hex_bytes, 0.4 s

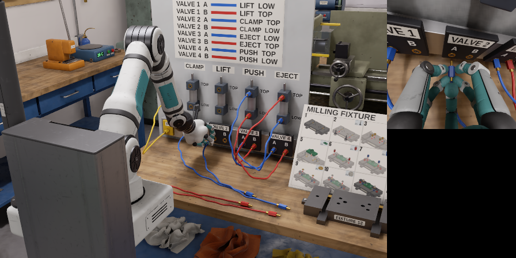R 33 733 1661, 46 68 57, 35 44 -82, 21, tips 0 -24 147, 23 -7 147, 5 10 145, 12 -17 93, -11 -2 145. Base. Camera 799, -1 38 93, 100 3 0

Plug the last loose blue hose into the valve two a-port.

80D7F48167EB80E815E2B800800800800800800800800800800800800800800800800800800
